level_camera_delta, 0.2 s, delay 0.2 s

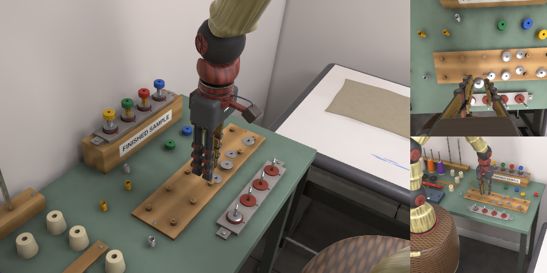R 45 538 611, 0 100 0, 55 0 84, 28. Camera 623, 4 60 80, 100 -7 0

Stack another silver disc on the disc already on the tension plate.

R550503435499500500494
